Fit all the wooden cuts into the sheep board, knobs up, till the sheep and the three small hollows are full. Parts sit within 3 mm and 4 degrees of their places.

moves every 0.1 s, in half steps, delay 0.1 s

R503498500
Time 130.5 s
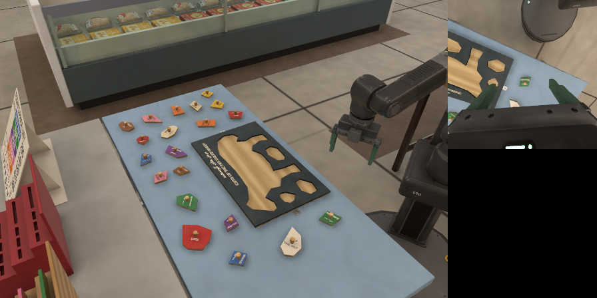C540 R597683459500600500584500446110e677580475

B502497497
B506489487
B511478475
R496502501 B516468463
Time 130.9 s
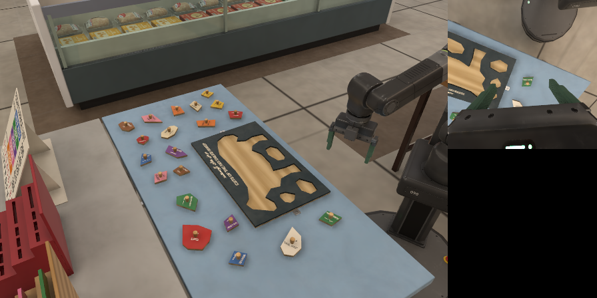C540 R591683464500600500582500443110e671579477

B521459453
B524451445
B526446439
B527443435
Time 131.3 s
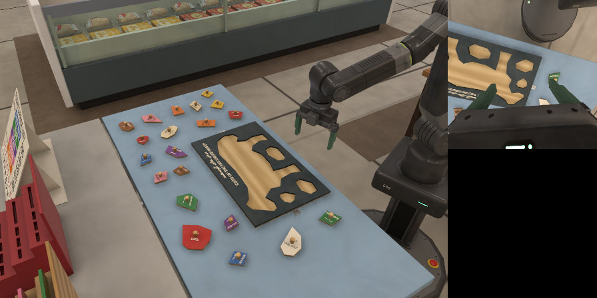C540 R564683487500600500572500431110e645580487

B528442434
B527443436
B525447440
B523453446
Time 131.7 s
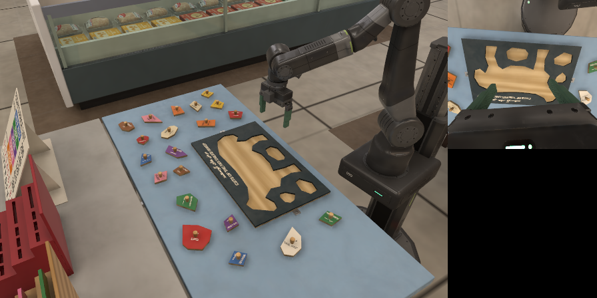C540 R537684520500600500557500418110e617580504

B520461454
B515470465
B510480477
B505491489
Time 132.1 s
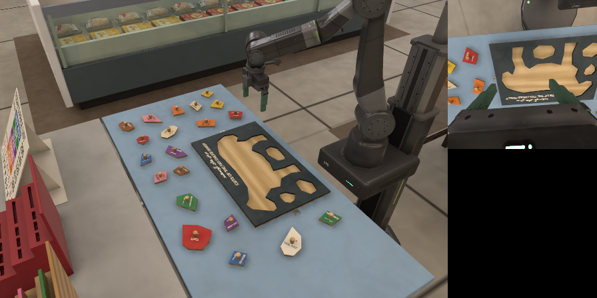C540 R526683541500600500548500412110e603579517

hold
hold
hold
hold
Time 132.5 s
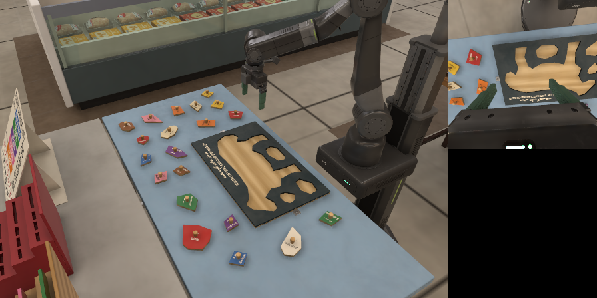C540 R526683542500600500548500412110e603579517

hold
hold
R497500523500500500460
R489500549500500500460
R481506576500500500460
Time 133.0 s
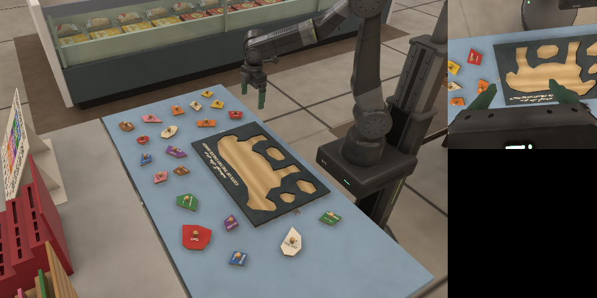C540 R525683545500600500548500412110e600580519

R476510591500500500460
R473518600500500500460
R474524601501500501460
R476536597501500501460
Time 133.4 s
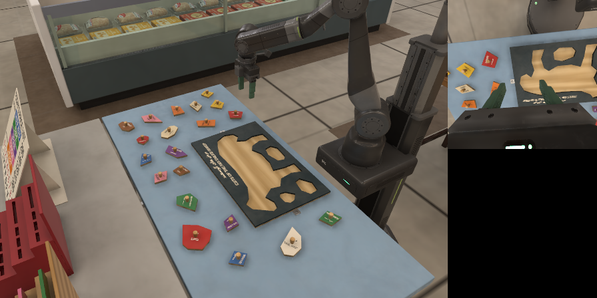C540 R519687565500600499548499412057e589585528

R476546591
R479560583
R482572572503500500500
R486584558
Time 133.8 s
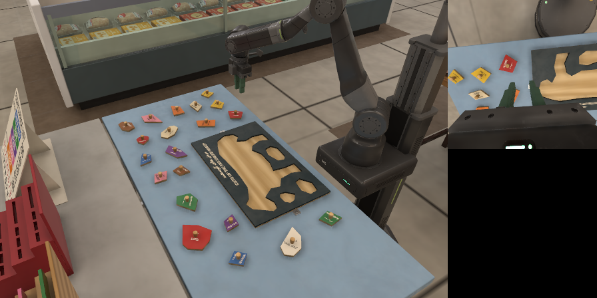C540 R514698585500600499548499412029e577594539

R489592544
R494590528
R497580514
R500562506
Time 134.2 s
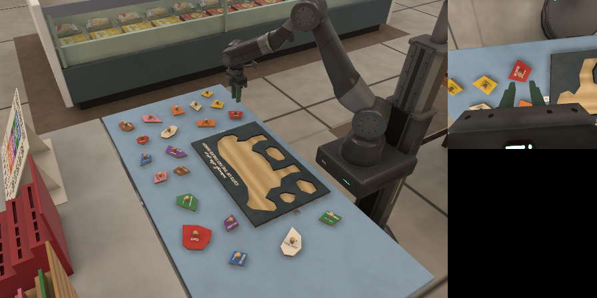C540 R511718594500600500548500412029e567604547

R501544501
R503522500
hold
hold
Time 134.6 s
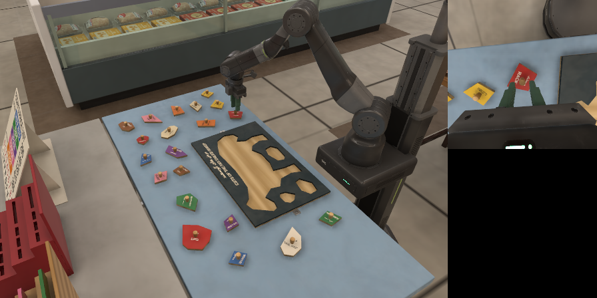C540 R511726594500600500548500412029e564606548

R501498499
hold
hold
hold
R503496497
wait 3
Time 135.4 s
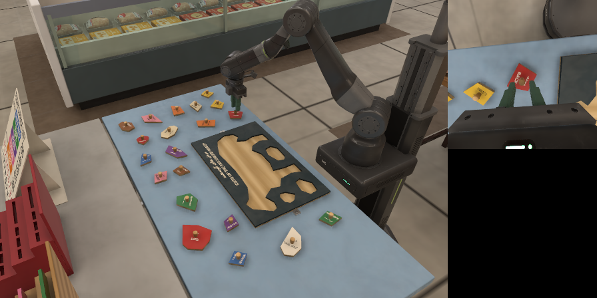C540 R511726594500600500548500412029e564606548

R501518499
R500534500
R500534500
R500522500
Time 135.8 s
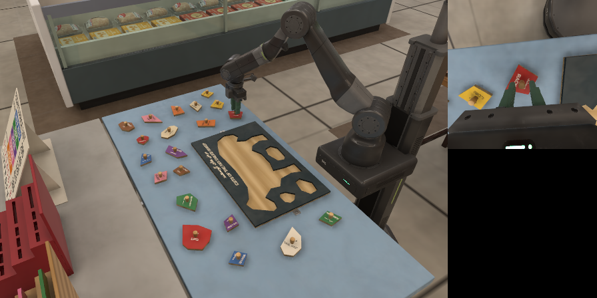C540 R511731594500600500548500412029e562609549

R503512497
hold
hold
R503498500500500500471
hold
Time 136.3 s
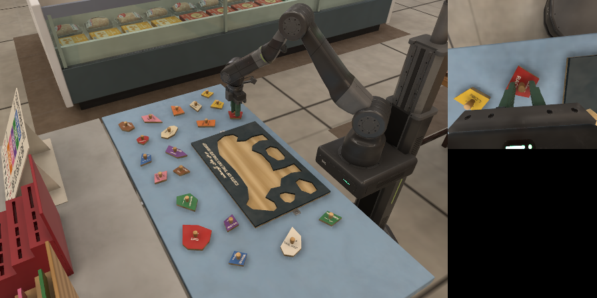C540 R511733594500600500548500412029e561610550

hold
hold
hold
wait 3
R500474497
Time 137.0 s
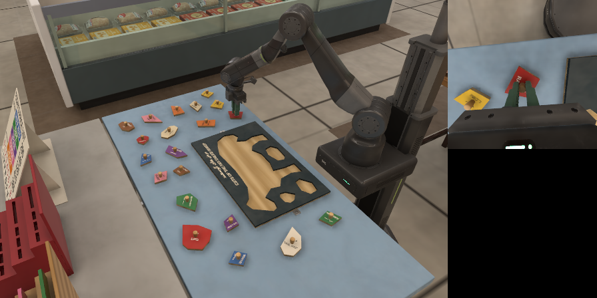C540 R511733594500600500548500412013e561610550

R500450492500502500500
R504438463500512500500
R508440432500522500500
R508452407500528500500
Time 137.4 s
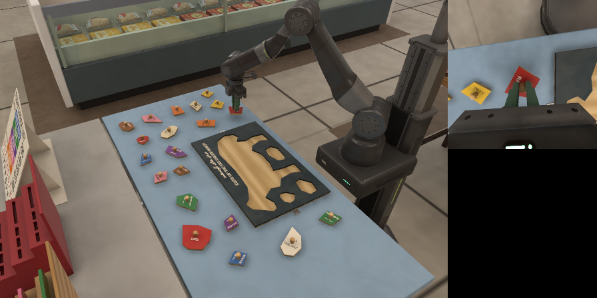C540 R512721587500600500540500408013e567602543

R509470396500532500500
R507484391500534500500
R509490390500534500500
R509494390497534500500
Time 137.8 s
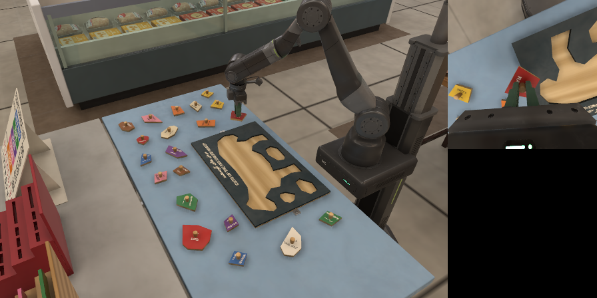C540 R513717563500600501516501401013e572595530

R509496390497534500500
R509498390500536500500
R510498389500536500500
R510498389499534501500
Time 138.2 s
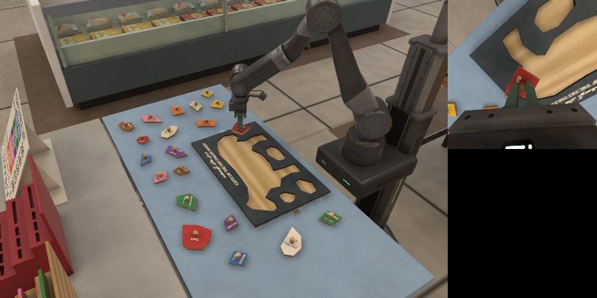C540 R515717539500600501489501401013e575591518

R509498390499534501500
R509498390497536500500
R509500390499536499500
R509506390500534500500
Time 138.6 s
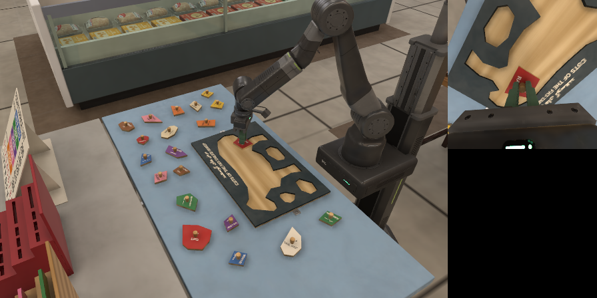C540 R517717515501600500463501407013e578590507

R509512393499532501500
R507528414499528501500
R506542439497520500500
R502544468497510500500
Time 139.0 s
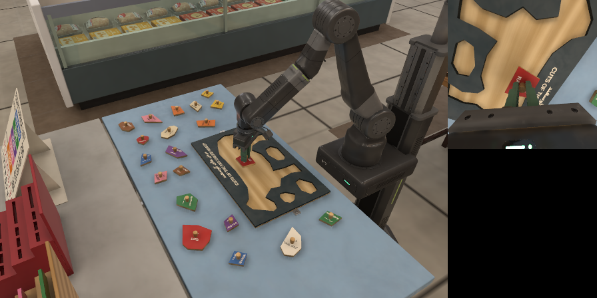C540 R518723496500600500445500416013e576592497

R502536490
R503520500
hold
hold
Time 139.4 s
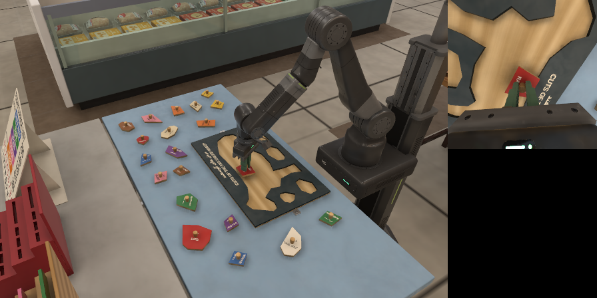C540 R518728495500600499444500417013e573595495

hold
R501500501
R500504503500502500500
R500510503
R500512500
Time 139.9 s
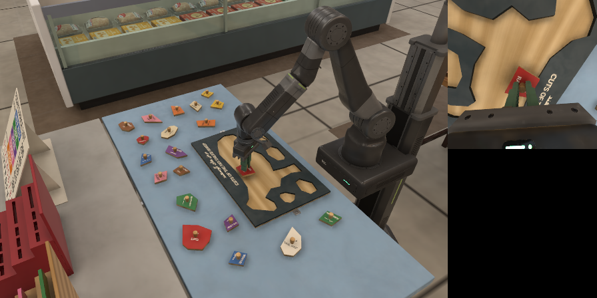C540 R518729495500600499443500418013e572595495

R503512500
R503510500
R503506500
hold
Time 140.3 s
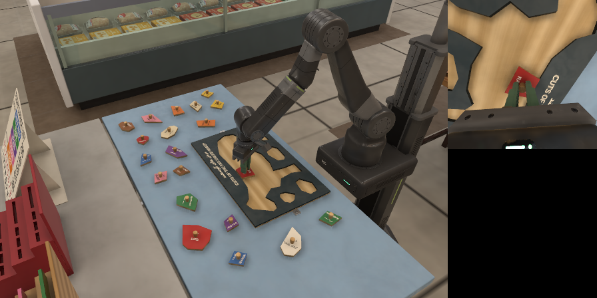C540 R518732495500600499443500418013e570597495

hold
R501500499500500500515
hold
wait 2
R501498501
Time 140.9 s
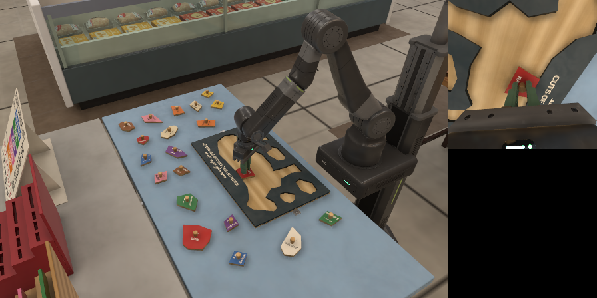C540 R518732495500600499443500418026e570597495

hold
hold
hold
R503478500
R500458494
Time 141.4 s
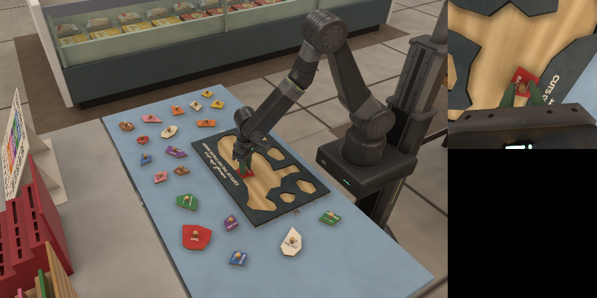C540 R518730495500600499443500418028e571596495

R495452469
R486456439
R480470417
R479486407
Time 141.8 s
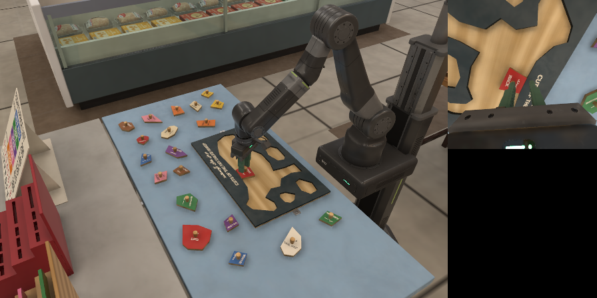C540 R515721484500600500443500418028e576593491

R479496402
R477498400500500500500
R476498402
R477500403
